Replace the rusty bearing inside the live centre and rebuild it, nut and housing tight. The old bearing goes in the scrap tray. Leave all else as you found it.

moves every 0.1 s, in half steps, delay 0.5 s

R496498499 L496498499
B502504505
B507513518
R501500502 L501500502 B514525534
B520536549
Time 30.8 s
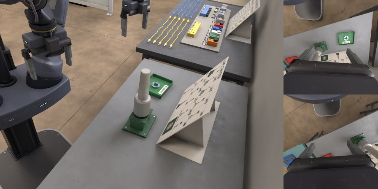C540 R438604398500600500567500574110e360543396 L500599471500600500567500574110e428545501

B524544560
B525547565
B525547565
B522542558
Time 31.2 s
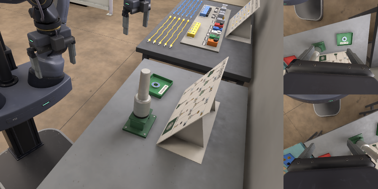C540 R443604402500600500564500576110e363543397 L503599477500600500565500576110e430545504

B519535548
B513524533
B506511516
hold
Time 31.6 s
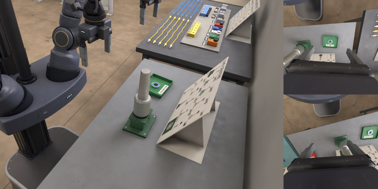C540 R473605426499600500550500587110e392543405 L518599511500600500550500587110e439545522

hold
hold
hold
hold
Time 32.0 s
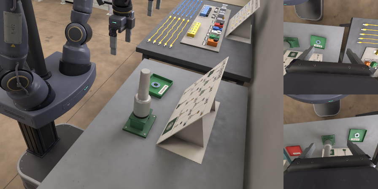C540 R489605446499600499538501592110e415543416 L523599536500600500538501592110e444545538

hold
hold
R507500491500510500460 L500500494500510500460
R517500484500524500460 L501502488500524500460
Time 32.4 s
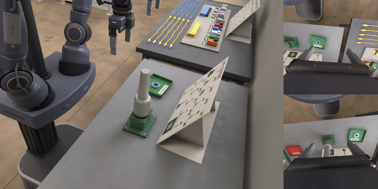C540 R489604446500600500538500592110e416543417 L523599535500600500538500592110e444545539

R529500473502544499460 L503506476500544500460
R537498467502564499500 L503510468501562498500
R540498464500580500461 L505512460501578498460
R540500464500586500500 L508512457500586500460
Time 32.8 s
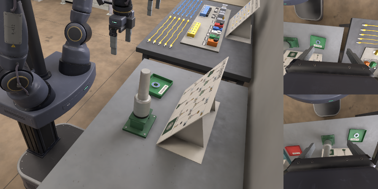C540 R489604446500600500539500592110e416543417 L523599535500600500539500592110e445545539

R539500465500590500500 L509514455500588500464
R537500467500590500500 L509512455500588500500
R534500470498588499500 L506512456500588500500
R531500471500584500500 L506512456500588500500
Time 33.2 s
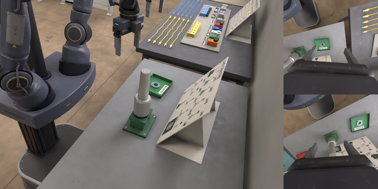C540 R496604439500600501571500570081e419544418 L524601530500600500571500571086e446546539

R527504472501580498500 L507512454500588500500
R524510476501574498500 L509514455500588500500
R520518481500570500500 L509514455500590500500
R515526484500570500500 L509514455498592499500
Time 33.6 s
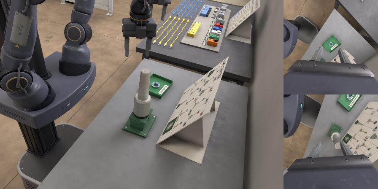C540 R505605432500600500600500509064e426547422 L527604520500600500599500511046e450546538

R509534490500570500500 L507512454498590499500
R504540495500572500500 L506512456501588498500
R499552498500580500500 L508512459501582498500
R497562497500582500500 L506512464500570500500
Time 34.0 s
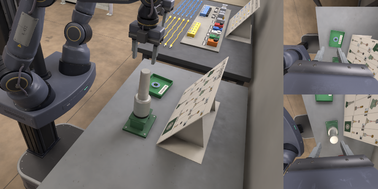C540 R511607427500600501588500452064e432550425 L529608510500600501584501446043e454547537

R498570499498562499500 L503506474500550500500
R498572499498538499500 L501502484500530500500
R496554499501518498500 L498500491498514499500
R496534499501506498460
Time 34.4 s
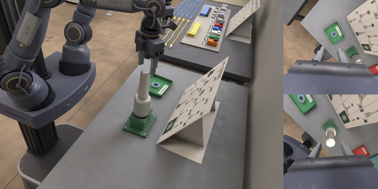C540 R514615425500600500549501413064e435552428 L531611501500600501532501405043e459548535

R496516499500500500460
R498504499500498500460
hold
R496498499500500500460
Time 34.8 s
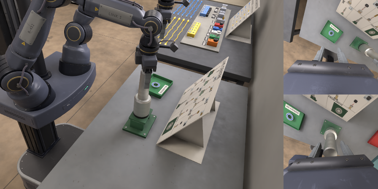C540 R514630425499600500511500401064e437554434 L532613496500600501499501400043e463549534

R497498497500500500460
R497498497500500500490
R497498497500500500490
R497498497500500500490
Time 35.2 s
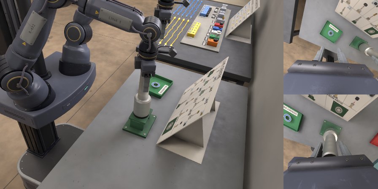C540 R514634425500600500510500401048e438555434 L532613496500600500499500400043e463549534

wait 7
L494496498
hold
hold
hold
R497498497500466500500
R497498497500430500500
R497498497500406500500
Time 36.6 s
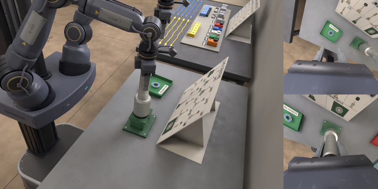C540 R514634425500600500510500401041e438555434 L532613496500600500499500400043e463549534

R496498499500392500500
R496498499500388500500
R496498499501388498500
R496498499501390498500e501498473
R496498499501390498500
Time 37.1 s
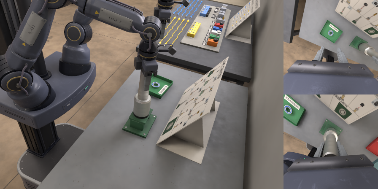C540 R514634425500600500534500406041e438554432 L532613496500600500499500400043e463549534

R496498499499390498500
R496498499499390498500
R496498499501392498500
R496498499501392498500
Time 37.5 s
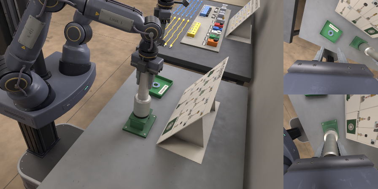C540 R513634425500600500587500451041e438553425 L532613495500600500499500400043e463549534

R496498499501390498500
R496498499501392498500
R496498499500390500500
R496498499500390500500
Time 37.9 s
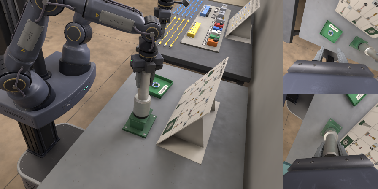C540 R513634425500600500591500542041e438553418 L532613496500600500499500400043e463549534

R496498499500390500500
R496498499500390500500
R496498499500392500500
R496496499500390500500
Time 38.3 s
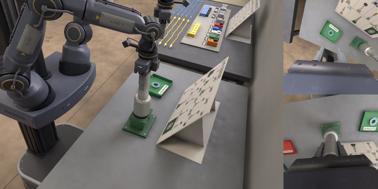C540 R513633425500600500531500595041e438554412 L532613495500600500499500400043e463549534

R497496497500392500500
R497496497500392500500
R497496497500394500500
R496496499500394500500
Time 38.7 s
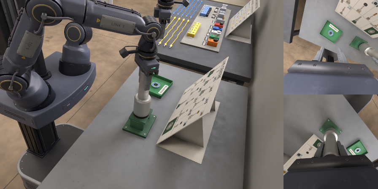C540 R513633425500600500450500587041e439555406 L532613495500600500499500400043e463549534

R496496499498390499500
R496496499498392499500
R496496499500392500500
R496496499500392500500
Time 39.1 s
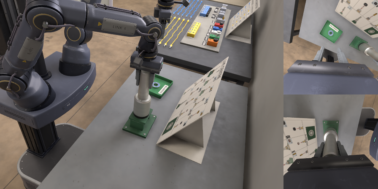C540 R513633425500600500405500530041e440557400 L532613496500600500499500400043e463549534

R498496499500390500500
R498496499500392500500
R498496499500404500500
R498496499500418500511
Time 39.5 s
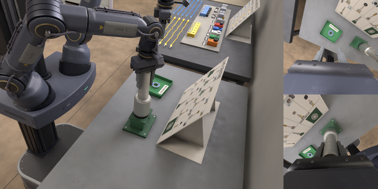C540 R513633425500600500419500442041e442560395 L532613496500600500499500400043e463549534

R496496499500454500500
R497496497500484500500
hold
R498500499
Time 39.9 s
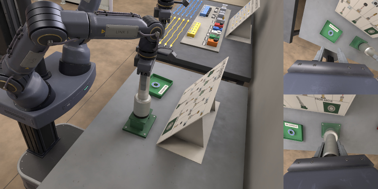C540 R514633425500600500487500401041e443563391 L531612495500600500499500400043e463549534

hold
hold
hold
hold
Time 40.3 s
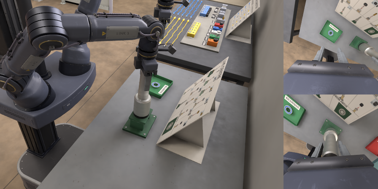C540 R513633425500600500526500403052e444565389 L532612495500600500499500400043e463549534

hold
R496498501
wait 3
R498498499500534500500
R498498499500570500500
R498498499500592500500
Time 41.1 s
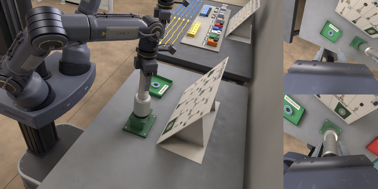C540 R513633425500600500526500403052e444565389 L532613495500600500499500400043e463549534

R496498499500604500500
R498498499500608500500
R498500499500612500500
R498498499500612500500
R498498499501608498500
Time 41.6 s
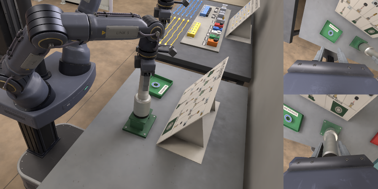C540 R513633425500600500508500400052e443564390 L532613495500600500499500400043e463549534

R498498499501610498500
R496498499500608500500
R496498501502608501500
R498498501502612501500
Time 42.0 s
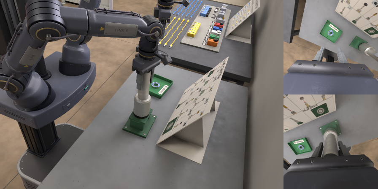C540 R513633425500600500428500431052e442560395 L531613495500600500499500400043e463549534

R498500499500610500500
R499500498500608500500
R496498499500610500500
R496498499502610501500
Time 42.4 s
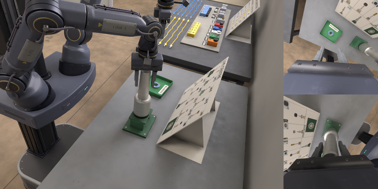C540 R513633425500600500400500506052e440558400 L531612495500600500499500400043e463549534

R498498499502610501500
R498498499500610500500
R498500499500608500500
R496500499500608500500
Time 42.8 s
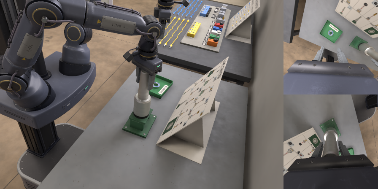C540 R513633425500600500437500578052e439555405 L532613495500600500499500400043e463549534

R496498499500610500500
R498498499502612501500
R498500499502608501500
R498500499500606500500
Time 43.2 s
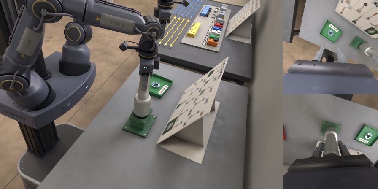C540 R513633425500600500516500599052e438554410 L532613495500600500499500400043e463549534

R498498499500610500500
R496498499500612500500
R496498499500608500500
R498498499500608500500e501504540
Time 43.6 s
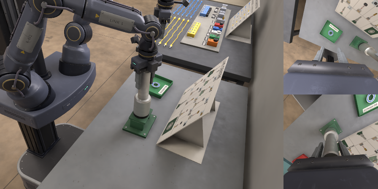C540 R513633425500600500584500554052e438553416 L531613496500600500499500400043e463549534

R498498499500608500500
R498500499500606500500
R496500499500600500500
R496500499500584500500
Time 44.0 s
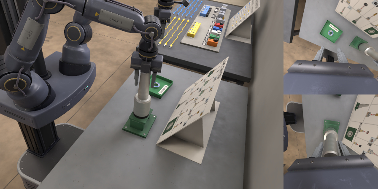C540 R513633425500600500597500475052e437553423 L532613495500600500499500400043e463549534

R498498499500548500500
R498498499500516500500
hold
R497500497500500500460
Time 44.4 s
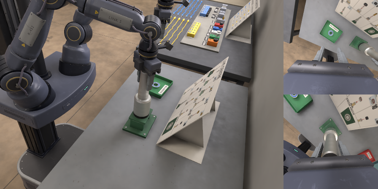C540 R513633425500600500548500412052e438554431 L532613496500600500499500400043e463549534

R497498497500498500460
R496498499500498500460
R498498499
R498500499501500498460
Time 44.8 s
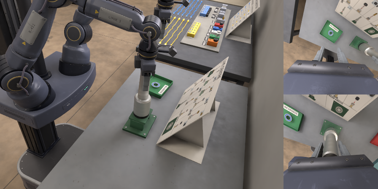C540 R513633425500600500510500401052e438555435 L532613496500600500499500400043e463549534

R499500498501500498490
R499500498500500500490
R499500498500500500490
hold
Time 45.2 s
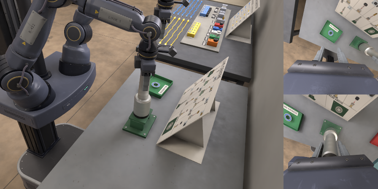C540 R513633425500600500510500401042e438555435 L532613495500600500499500400043e463549534

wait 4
R499500498500466500500
R499498498500430500500
R499498498498406499500
R499498498501394498500
R499498498501390498500
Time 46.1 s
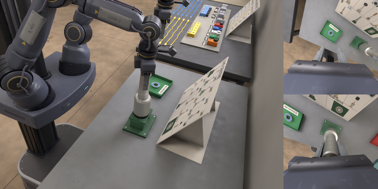C540 R513633425500600500510500401041e438555435 L532613496500600500499500400043e463549534

R498498499501392498500
R498498499499394498500
R498498499501394498500
R498498499501392498500
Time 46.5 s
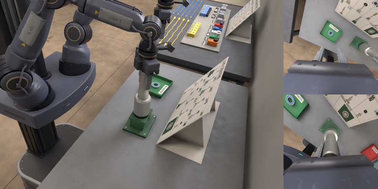C540 R513633425499600500552500414041e438554431 L532613495500600500499500400043e463549534

R498498499501390498500
R496498499501392498500
R496498499501394498500
R496498499501392498500
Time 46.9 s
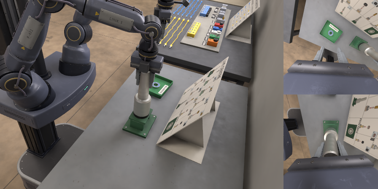C540 R513633425499600500596501472041e438553423 L532613495500600500499500400043e463549534

R496498499501390498500
R496498499502390501500
R496498499502394501500
R496498499500390500500
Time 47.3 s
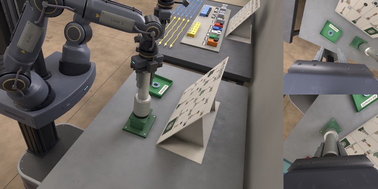C540 R513633425499600500586501551041e438553416 L532613495500600500499500400043e463549534

R496498499500392500500
R496498499500392500500
R496498499500392500500
R496498499500392500500
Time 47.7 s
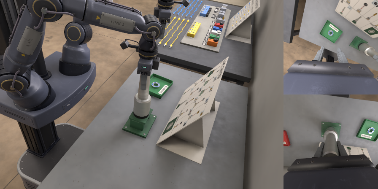C540 R513633425500600499510501599041e438554410 L532613496500600500499500400043e463549534

R497498497500390500500
R497498497500392500500
R497498497500390500500
R497498497500394500500
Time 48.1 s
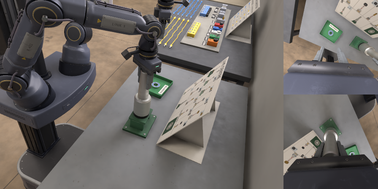C540 R513633425500600500433500574041e439556404 L532613495500600500499500400043e463549534

R497498497498390499500
R499498498498392499500
R499498498500390500500
R499498498500394500500
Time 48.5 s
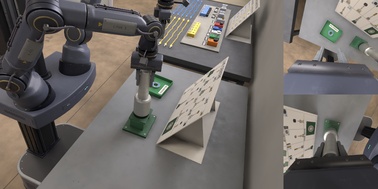C540 R513633425500600500401500511041e441558399 L532613496500600500499500400043e463549534

R498498499500394500500
R498498499498402499500
R498498499499418498511
R498498499501450498500
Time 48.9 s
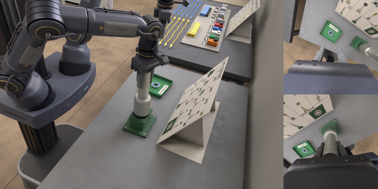C540 R513633425500600500433500426041e442561394 L531612496500600500499500400043e463549534

hold
hold
R498498499
hold
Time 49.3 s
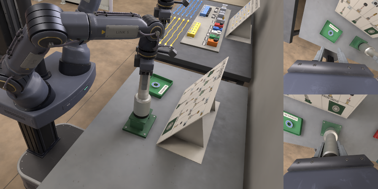C540 R513633425500600500504500400041e444564390 L532612495500600500499500400043e463549534

hold
hold
R498498499500534500500
R498498499500570500500
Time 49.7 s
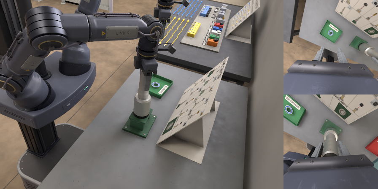C540 R513633425500600500526500403052e444565388 L532612495500600500499500400043e463549534

R496498499500594500500
R496498499500604500500
R498500499500610500500
R498500499500608500500
R498498499500610500500
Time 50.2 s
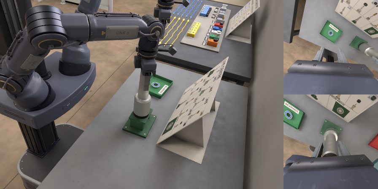C540 R513633425500600500508500400052e444564389 L532613495500600500499500400043e463549534

R498498499500608500500
R498498499500608500500
R496498499500610500500
R496498499500610500500
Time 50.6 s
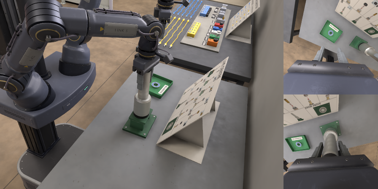C540 R513633425500600500435500424052e442561393 L531612495500600500499500400043e463549534

R498500499500610500500
R498498499500610500500
R498498499500610500500
R498498499501610498500
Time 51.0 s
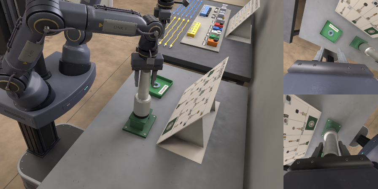C540 R513633425500600500401500486052e441558398 L532613495500600500499500400043e463549534

R496500499501610498500
R496498501500612500500
R498498499502608501500
R498500499500610500500
